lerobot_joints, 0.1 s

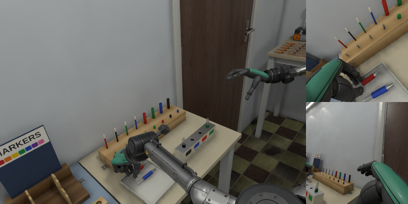R joints 29 69 -51 112 -151 -18 -119, 488 -127 141, 31 79 -53, 69 19 70, 96, tips 15 -12 123, 21 106 124, 4 106 125, -13 107 122, -28 104 102. L joints 45 65 -46 83 61 -49 17, 570 431 33, -1 0 -100, -100 -3 1, 8, tips 15 -35 125, 23 -59 126, 7 -58 125, -10 -41 64, -21 -40 58. Torso joints 271. Base. Camera 114 709 610, 64 -57 -51, -70 -70 -10
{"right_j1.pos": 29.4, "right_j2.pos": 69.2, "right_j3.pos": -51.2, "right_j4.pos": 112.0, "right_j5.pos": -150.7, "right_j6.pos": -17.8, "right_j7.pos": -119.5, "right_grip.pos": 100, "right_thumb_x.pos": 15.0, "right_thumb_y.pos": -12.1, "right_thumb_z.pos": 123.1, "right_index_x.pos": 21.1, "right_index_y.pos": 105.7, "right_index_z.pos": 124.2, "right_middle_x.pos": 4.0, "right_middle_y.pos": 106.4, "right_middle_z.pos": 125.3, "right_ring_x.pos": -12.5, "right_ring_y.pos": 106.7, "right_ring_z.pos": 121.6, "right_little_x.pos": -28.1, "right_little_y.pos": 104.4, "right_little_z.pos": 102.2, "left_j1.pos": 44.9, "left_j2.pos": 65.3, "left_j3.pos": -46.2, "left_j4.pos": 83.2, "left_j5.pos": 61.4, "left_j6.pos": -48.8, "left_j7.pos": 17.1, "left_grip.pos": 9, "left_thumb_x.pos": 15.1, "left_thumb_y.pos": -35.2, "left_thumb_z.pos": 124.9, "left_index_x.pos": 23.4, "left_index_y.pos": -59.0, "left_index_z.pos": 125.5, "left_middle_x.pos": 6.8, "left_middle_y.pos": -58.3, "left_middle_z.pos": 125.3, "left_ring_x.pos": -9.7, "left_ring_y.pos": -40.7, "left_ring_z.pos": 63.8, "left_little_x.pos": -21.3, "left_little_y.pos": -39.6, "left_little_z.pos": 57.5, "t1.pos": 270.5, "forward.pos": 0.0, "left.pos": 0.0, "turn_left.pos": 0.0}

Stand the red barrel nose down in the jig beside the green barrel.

{"right_j1.pos": 29.3, "right_j2.pos": 69.2, "right_j3.pos": -51.2, "right_j4.pos": 112.0, "right_j5.pos": -150.7, "right_j6.pos": -17.8, "right_j7.pos": -119.5, "right_grip.pos": 100, "right_thumb_x.pos": 14.9, "right_thumb_y.pos": -12.0, "right_thumb_z.pos": 123.1, "right_index_x.pos": 21.1, "right_index_y.pos": 105.6, "right_index_z.pos": 124.3, "right_middle_x.pos": 3.9, "right_middle_y.pos": 106.3, "right_middle_z.pos": 125.3, "right_ring_x.pos": -12.6, "right_ring_y.pos": 106.7, "right_ring_z.pos": 121.6, "right_little_x.pos": -28.1, "right_little_y.pos": 104.3, "right_little_z.pos": 102.2, "left_j1.pos": 46.9, "left_j2.pos": 67.1, "left_j3.pos": -44.6, "left_j4.pos": 85.8, "left_j5.pos": 63.0, "left_j6.pos": -52.9, "left_j7.pos": 17.1, "left_grip.pos": 0, "left_thumb_x.pos": 15.5, "left_thumb_y.pos": -39.7, "left_thumb_z.pos": 123.6, "left_index_x.pos": 23.8, "left_index_y.pos": -58.0, "left_index_z.pos": 125.7, "left_middle_x.pos": 6.7, "left_middle_y.pos": -56.3, "left_middle_z.pos": 124.4, "left_ring_x.pos": -9.7, "left_ring_y.pos": -40.8, "left_ring_z.pos": 63.7, "left_little_x.pos": -21.1, "left_little_y.pos": -39.5, "left_little_z.pos": 57.3, "t1.pos": 270.6, "forward.pos": -0.1, "left.pos": 0.0, "turn_left.pos": 0.0}
